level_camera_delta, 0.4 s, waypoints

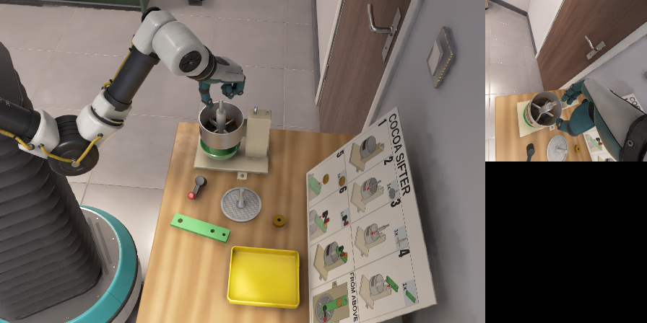R -24 699 713, 0 100 0, 72 0 69, 38, tips 15 20 124, 24 73 125, 7 73 125, -10 40 66, -22 40 59. Base. Camera 924, 3 79 61, 100 -4 0

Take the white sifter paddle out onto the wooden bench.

R504549523500505500499t500500500r500500500l500499500 B500500500
